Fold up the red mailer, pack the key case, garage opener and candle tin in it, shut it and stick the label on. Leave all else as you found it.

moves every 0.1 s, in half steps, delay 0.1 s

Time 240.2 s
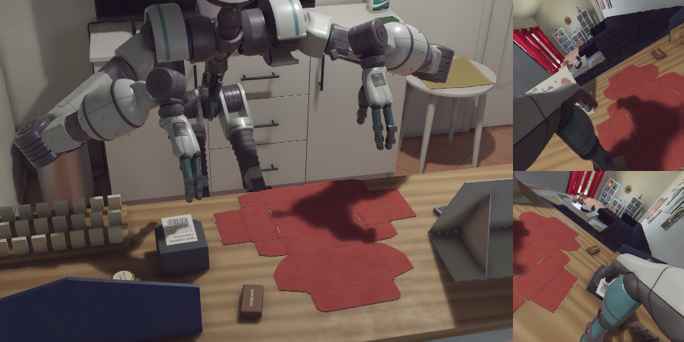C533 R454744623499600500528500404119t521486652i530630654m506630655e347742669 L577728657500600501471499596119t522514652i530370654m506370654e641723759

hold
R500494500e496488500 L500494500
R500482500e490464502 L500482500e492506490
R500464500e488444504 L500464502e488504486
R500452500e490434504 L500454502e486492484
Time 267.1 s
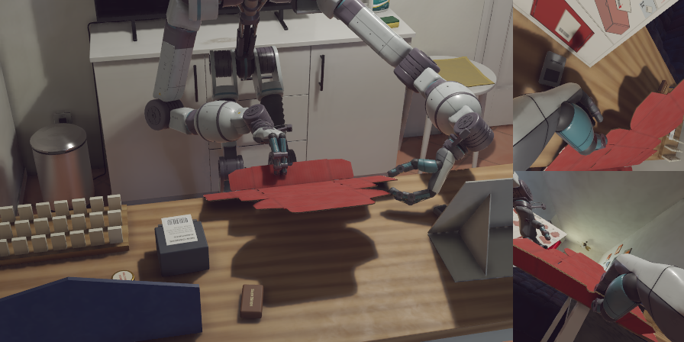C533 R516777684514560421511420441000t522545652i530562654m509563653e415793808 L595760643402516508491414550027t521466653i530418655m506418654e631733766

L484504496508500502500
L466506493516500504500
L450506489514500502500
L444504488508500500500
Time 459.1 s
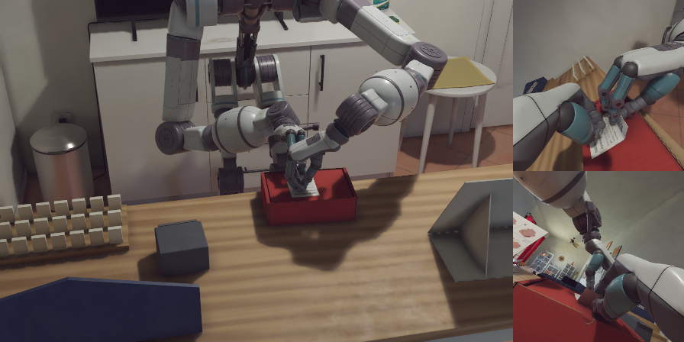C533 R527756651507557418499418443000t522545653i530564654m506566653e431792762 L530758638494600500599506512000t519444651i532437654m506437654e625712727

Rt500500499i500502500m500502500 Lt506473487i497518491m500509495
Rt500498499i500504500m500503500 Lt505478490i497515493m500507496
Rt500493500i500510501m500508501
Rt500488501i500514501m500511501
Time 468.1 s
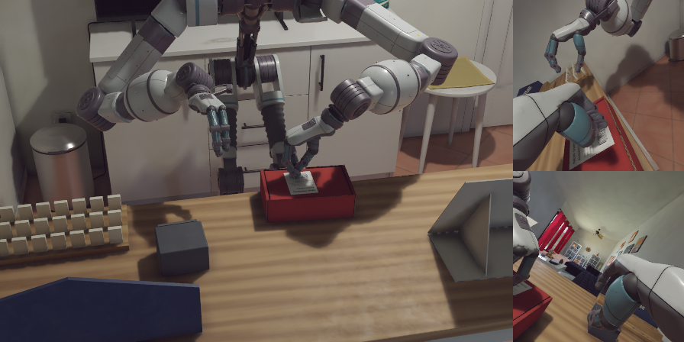C533 R474733645516576438520436426050t522523653i530593655m506593655e370759751 L529755657495600499599505512003t516452650i536430657m503428656e636710737

L534460505498492504500t502521501i500479500m501483499
L558470508498486508500t502509501i497486498m502490499e547488551
L588474513496478512500t502502501i498490498e566486578
L609472517494472514500t502499501i497496498m501498499e575486600
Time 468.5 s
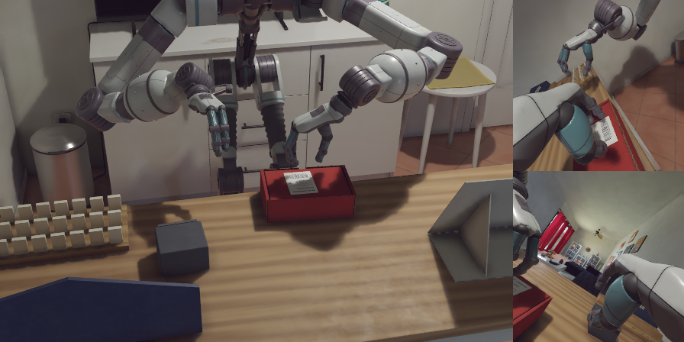C533 R474733645517576438520436426050t522523653i530593655m506593655e370759751 L535747658492600498598508518050t517479651i535408658m504408656e641708742

L617470519494470514500i497500498e573486610
L619468519494470514500t502499500i498502498e565484610
L619470519494470514500t501499500i499501499e559478612
L617470519494470514500m500501500e551476613
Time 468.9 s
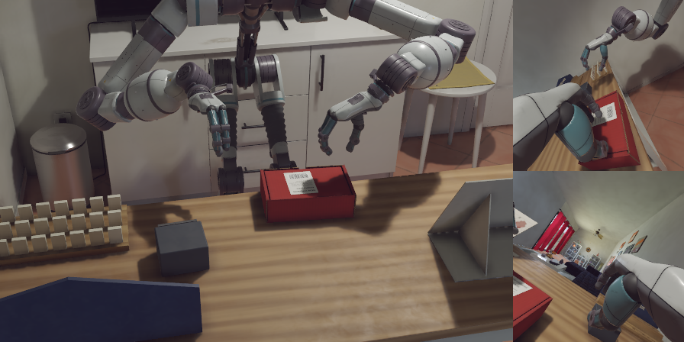C533 R474733645517576438520435426050t522523653i530593655m506593655e370759751 L559741661483598491590519538052t519478652i532406656m505406655e656705764

L615470519494472514500t501500501i499501500e543474609
L609474517494472514500e535470599
L590478513494476512500t501499501i499501499
L564484510496484508500t501499500
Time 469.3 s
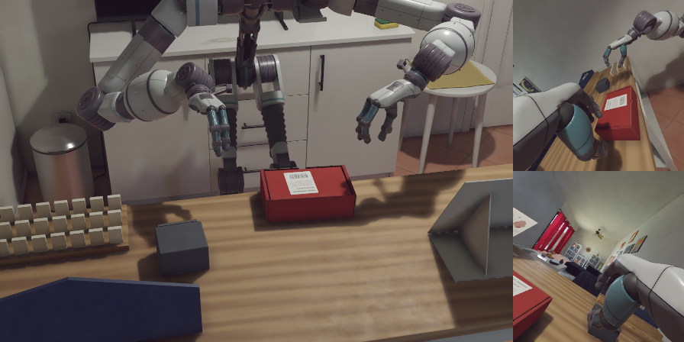C533 R474733645517576438520436426050t522523653i530593655m506593655e370759751 L583734665476595482578530555051t520478653i531407655m505407655e665699787

L534492505498492504500
hold
L500500498
hold
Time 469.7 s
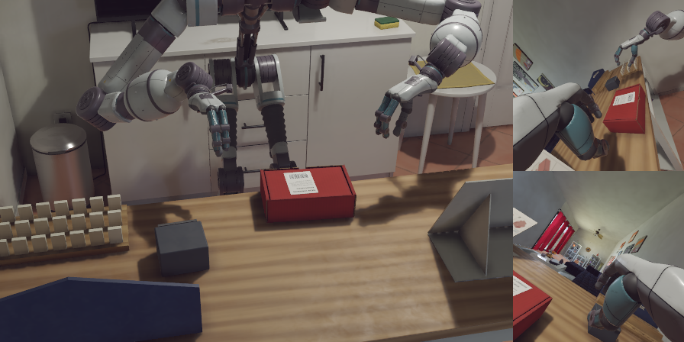C533 R474733645516576438520436426050t522523653i530593655m506593655e370759751 L592732666473594478572535561049t521477653i530407654m505407655e667697795

hold
hold
L500500502
L502500502
hold
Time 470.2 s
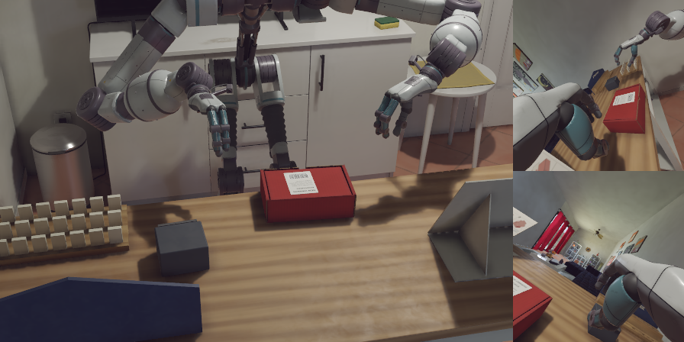C533 R474733645516576438520436426050t522523653i530593655m506593655e370759751 L592732666473594478572535560049t521477653i530407654m505407655e668697796

hold
hold
hold
hold
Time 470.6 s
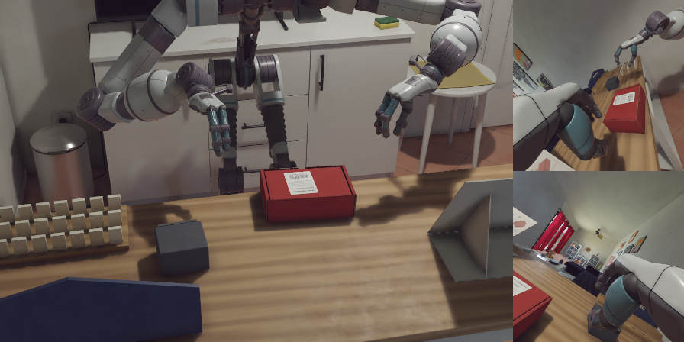C533 R474733645516576438520436426050t522523653i530593655m506593655e370759751 L592732666473594478572535560049t521477653i530407654m505407655e668697796

hold
hold
hold
hold
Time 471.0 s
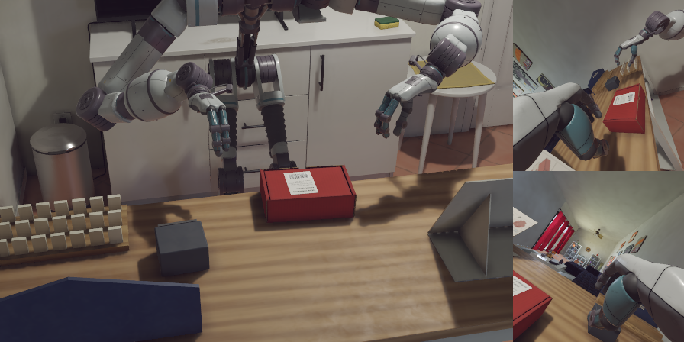C533 R474733645516576438520436426050t522523653i530593655m506593655e370759751 L592732666473594478572534560049t521477653i530407654m505407655e668697796

done
